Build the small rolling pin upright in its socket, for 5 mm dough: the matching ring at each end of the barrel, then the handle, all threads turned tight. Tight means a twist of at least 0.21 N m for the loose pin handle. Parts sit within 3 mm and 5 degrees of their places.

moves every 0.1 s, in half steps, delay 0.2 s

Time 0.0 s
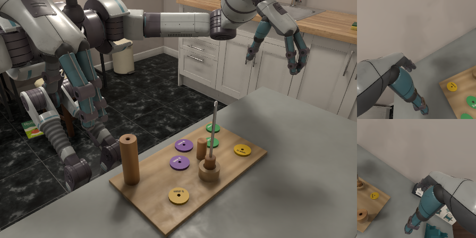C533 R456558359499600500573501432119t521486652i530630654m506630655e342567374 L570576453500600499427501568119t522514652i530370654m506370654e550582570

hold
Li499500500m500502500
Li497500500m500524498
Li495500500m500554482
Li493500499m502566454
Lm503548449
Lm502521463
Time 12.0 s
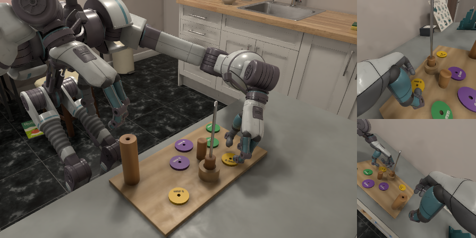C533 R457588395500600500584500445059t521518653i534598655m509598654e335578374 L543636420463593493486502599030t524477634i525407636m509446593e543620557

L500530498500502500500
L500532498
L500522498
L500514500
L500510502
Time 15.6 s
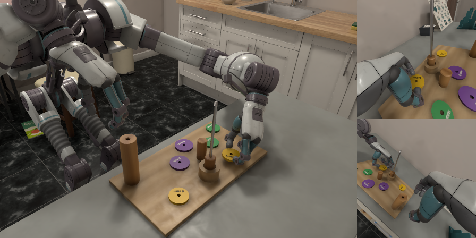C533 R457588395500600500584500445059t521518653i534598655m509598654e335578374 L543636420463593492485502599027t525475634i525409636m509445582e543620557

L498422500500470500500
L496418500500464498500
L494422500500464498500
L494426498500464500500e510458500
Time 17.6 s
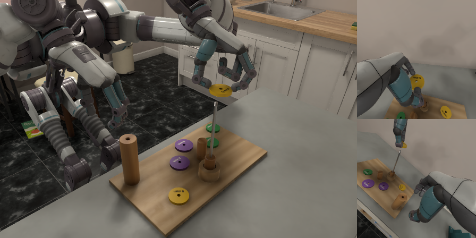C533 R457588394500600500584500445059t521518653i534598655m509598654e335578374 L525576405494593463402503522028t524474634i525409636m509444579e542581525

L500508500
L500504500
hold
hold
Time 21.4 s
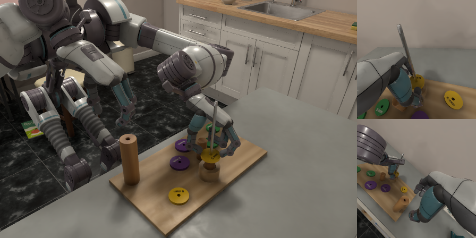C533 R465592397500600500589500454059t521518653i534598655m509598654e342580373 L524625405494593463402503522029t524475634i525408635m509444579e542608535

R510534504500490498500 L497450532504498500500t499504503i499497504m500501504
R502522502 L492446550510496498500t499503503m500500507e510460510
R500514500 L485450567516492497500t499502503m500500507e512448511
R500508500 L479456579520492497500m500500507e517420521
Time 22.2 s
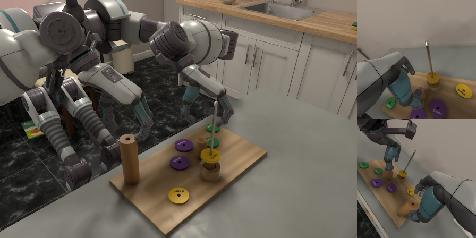C533 R469601398500600500592500461060t521518653i534598655m509598654e342585373 L518609430499597478401502515033t523479637i524405639m509446591e547584543

L481488571504500502500e503418562
L486494555e498440546
L489500534e497458530
L493502520e497472518
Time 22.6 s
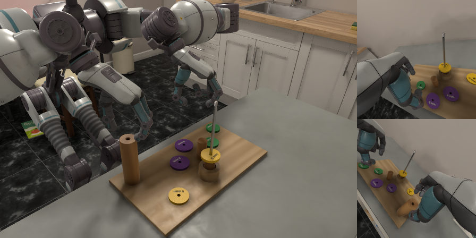C533 R469600399500600500592500461060t521518653i534598655m509598654e342585373 L514606445499598480401502514033t523479637i524405639m509446593e548566556

L496502510e497478512
L498504506e496480506
Le498490502
R500502500
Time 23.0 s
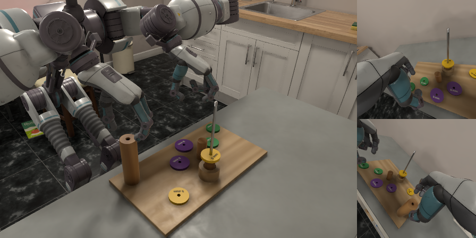C533 R469600398500600500592500461060t521518653i534598655m509598654e342584373 L513606448499598481401502514033t523479637i524405639m509446593e548561559

hold
hold
hold
Lt501502504i500496505m499500505
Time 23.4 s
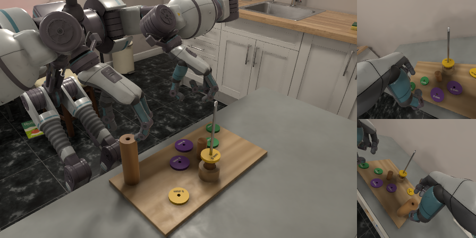C533 R469601398500600500592500461060t521518653i534598655m509598654e342584373 L513607448499598481401501514033t523479637i524405639m509446593e548561559

Lt502512512i502485513m499498524
Lt501523515i505474514m498473550
Lt495529510i509476509m500433554
Lt498521503i507483501m501436534
Lt498511499i505493499m503457510
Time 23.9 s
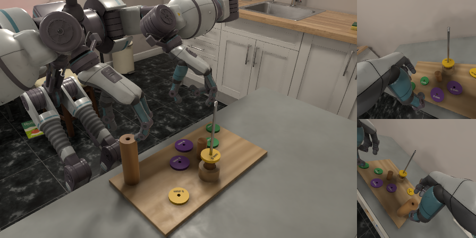C533 R469601398500600500592500461060t521518653i534598655m509598654e342584373 L513607448499598481401501514068t525497652i527382654m507433633e548561559

Lt500504499i502497499m502479500
hold
hold
R500520500 Lt500499500i501501500m500502499
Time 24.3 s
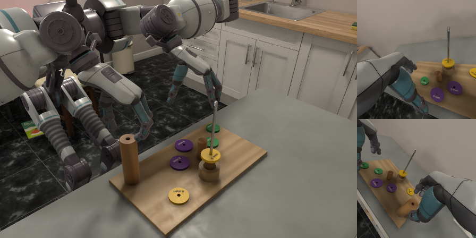C533 R469601398500600500592500461060t521518653i534598655m509598654e342584373 L513607448499598481401501514119t521513652i533373655m509371655e548561559

R500542500 Lt500495501i501505500m500507500
R500554500 Lt500492501i500507500m500510500
R500552498 Lt500490501i500506499m500510500
R500542500 Lt500490500m500511500
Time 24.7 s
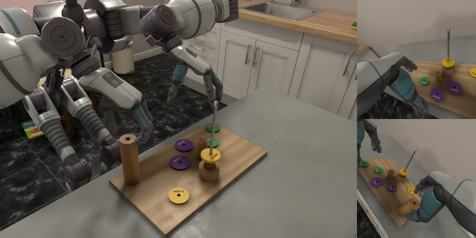C533 R469606398500600500592500460060t521518653i534598655m509598654e340587373 L513607448499598481401501514112t521510653i534379656m509375654e548561560

R500528500 Lt500489500i500505499m500511500
R500516502 Lt500489500i500507499m500511500
R500508500 Lt500489500i500510500m500511500
R500504500 Lt500489500i500510500m500511500
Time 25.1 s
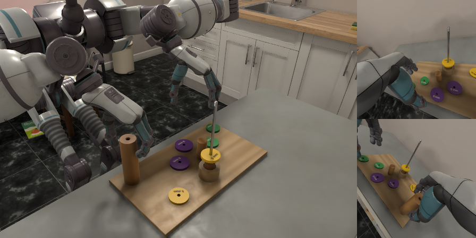C533 R469615398500600500592500461060t521518653i534598655m509598654e339590374 L513607448499598481401501514085t522495653i533388655m509391654e548561559

Lt500490500i500511500m500511500
Lt500490500i500511500m500511500
Lt500491500i500511500m500505500
Lt500491500i500506500m500505500
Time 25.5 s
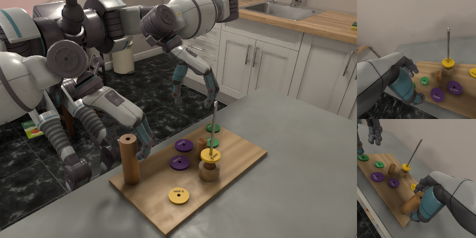C533 R469615398500600500592500461060t521518653i534598655m509598654e339591374 L513607448499598481401501514059t522482653i533401655m509404654e548561559

Lt500498500i500505500m500504500
Lt500498500i500504500
Li500502500m500501500
Lt500493499i500504499m500503499
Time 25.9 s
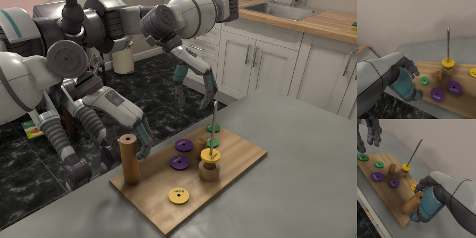C533 R469615398500600500592500461060t521518653i534598655m509598654e339591374 L513607448499598481401501514046t522476653i533409655m509410654e548561559

Rt500504500i500496500m500497500 Lt500498500i500501500m500501500
Rt500507500i500493500m500493500 Lt500496500i500503500m500502500
Rt500510500i500490500m500490500 Lt500502500i500499500m500499500
Rt500511500i500489500m500489500 Lm500499500
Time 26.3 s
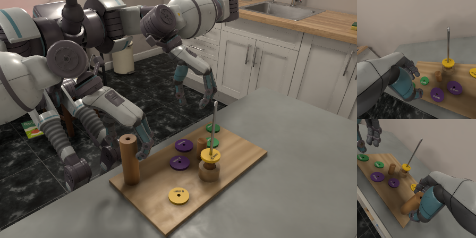C533 R469615398500600500592500461056t521520653i534596655m509597654e339591374 L513607448499598481401501514040t522472653i533412654m509412654e548561559

Rt500510500i500489500m500489500
Rt500509500i500495500m500490500
Rt500503499i500498499m500499499
Rt501513496i499495498m500496497
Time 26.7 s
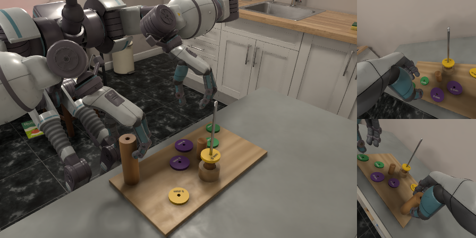C533 R469615398500600500592500461037t521528654i534585655m509586655e339591374 L513607448499598481401501514042t521473653i533411654m509411654e548561559

Rt502522494i499491497m500492496
Rt502522494i498490497
R502486500t502523494i498488497m500488496
R504464500e506480496
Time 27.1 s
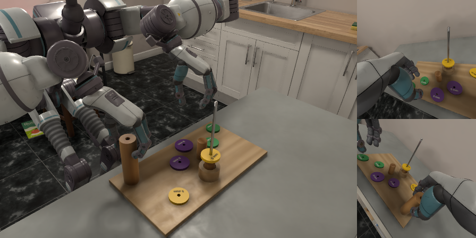C533 R469615398500600500592500461035t521530653i534585654m509586654e339591374 L513607448499598481401501514042t521474653i533411654m509411654e548561559

R516438501
R532418505
R548408508
R558404508
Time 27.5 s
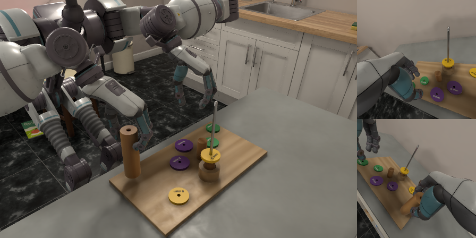C533 R472604398500600500592500461035t521530653i534585654m509586654e345586373 L513606448499598481401501514042t521474653i533411654m509411654e548561559

R562404507
R564406507e586450502
R564408509e582448507
R566408509e581446511
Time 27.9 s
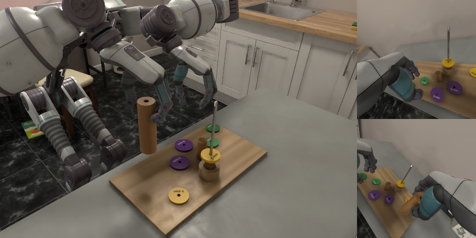C533 R485584400500600500592500461035t521530653i534585654m509586654e363576372 L513607448499598481401501514042t521474653i533411654m509411654e548561559

R568410509
R570412509
R572414509
R574418509
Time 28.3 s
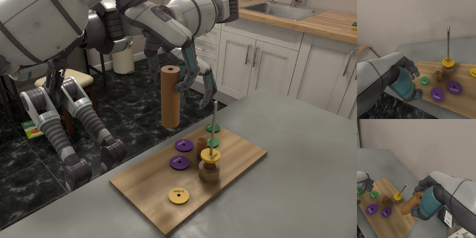C533 R500564402500600500592501461035t521530653i534585654m509586654e382565376 L513607448499598481401501514042t521474653i533411654m509411654e548561559

R576426509
R576436509
R564460507
R548492506
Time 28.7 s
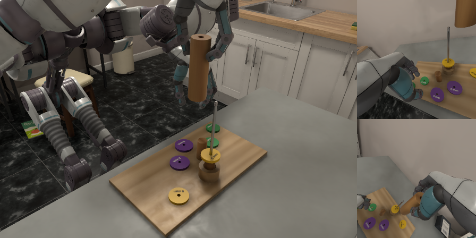C533 R516548403499600500592501461035t521530653i534585654m509586654e399553383 L513607448499598481401501514042t521474653i533411654m509411654e548561559

R526516501 L500500500
R510522500
R500518498
R498512500
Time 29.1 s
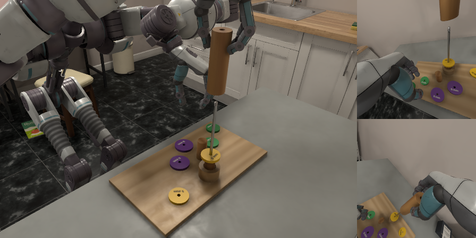C533 R523550404500600500592500460035t521530653i534585654m509586654e405553385 L513607448499598481401501514042t521474653i533411654m509411654e548561560

R500506500t503522494
hold
hold
hold
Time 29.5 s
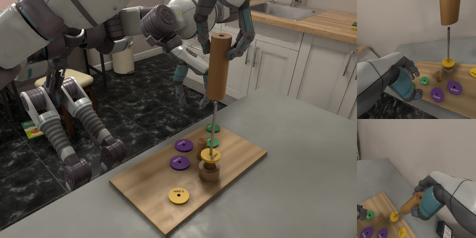C533 R523551404500600500592500460035t522530653i534585654m509586654e404554385 L513607448499598481401501514042t521474653i533411654m509411654e548561560

R502506500
R504514500
R504518500
R500514500
R498508500
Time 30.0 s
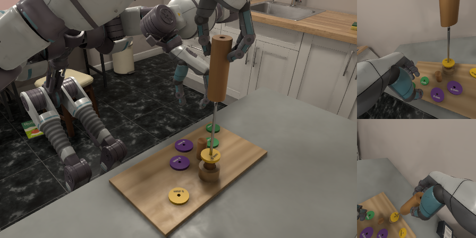C533 R524554404500600500592500460035t522530653i534585654m509586654e404555384 L513607448499598481401501514042t521474653i533411654m509411654e548561560

R500504500
R500502500
hold
hold
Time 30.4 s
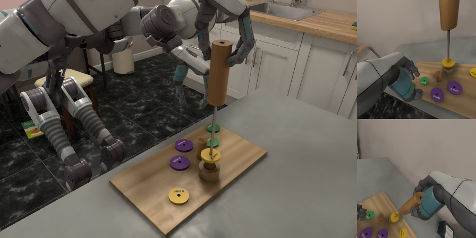C533 R524555404500600500592500460035t522530653i534585654m509586654e404556384 L513607448499598481401501514042t521474653i533411654m509411654e548561560

hold
R500516500
R500538500
R500566498
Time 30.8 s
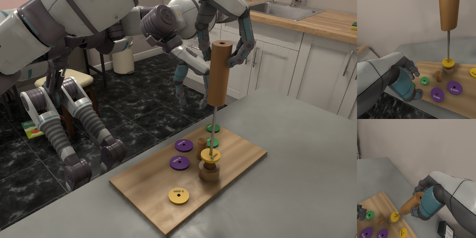C533 R524556404500600500592500460035t522530653i534585654m509586654e403557384 L513607448499598481401501514042t521474653i533411654m509411654e548561560

R500582498
R500596498
R500598500
R500596500
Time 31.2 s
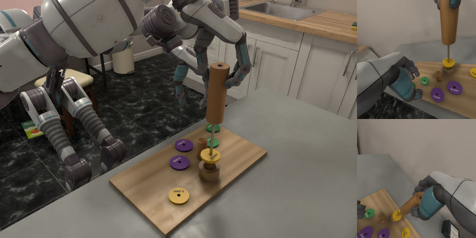C533 R524573404500600499592500460035t522530653i534585654m509586654e400566381 L513607448499598481401501514042t521474653i533411654m509411654e548561560

R500588500
R500570500
R500550500502500500500
R498528500
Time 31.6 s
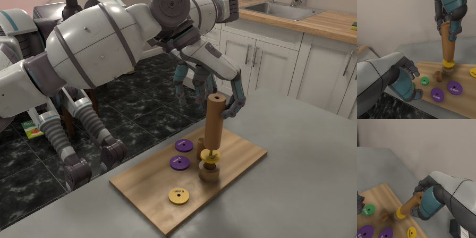C533 R524593404500600500592500461035t522530653i534585654m509586654e397577379 L513607448499598481401501514042t521474653i533411654m509411654e548561560

R500516500
hold
R500500502
hold
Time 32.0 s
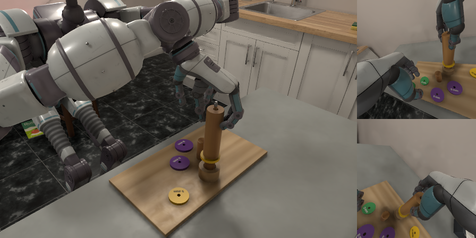C533 R523596404500600500592500461035t522530653i534585654m509586654e396579378 L513607448499598481401501514042t521474653i533411654m509411654e548561560

hold
Rt502517496i499491498m499491497
Rt501506499i500497499m500497499
Rt500499500i500501500m500501500
hold
Ri500501500m500501500
Rt500499500i500501500m500501500
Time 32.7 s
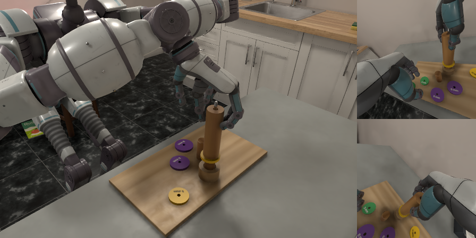C533 R523596404500600500592500461039t522528653i534587654m509588654e396579378 L513607448499598481401501514042t521474653i533411654m509411654e548561560

Rt500498500i500503500m500503500
Rt500493500i499508500m500507500
Ri500507500
Rt500496500i500504500m500504500
Rm500501500
hold
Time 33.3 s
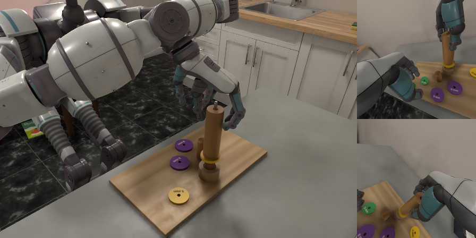C533 R523596404500600500592500461052t522522653i534594654m509594654e396579378 L513607448499598481401501514042t521474653i533411654m509411654e548561560

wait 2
R500496500
R500482500
R500462500
R500446500
R498438500
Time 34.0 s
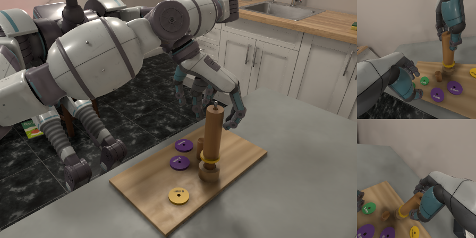C533 R523594404500600500592500461052t521521653i534594654m509595654e397577378 L513607448499598481401501514042t521474653i533411654m509411654e548561560

R492432494504500498500
R483430487508500496500
R467448475510500496500
R453476466512500493500
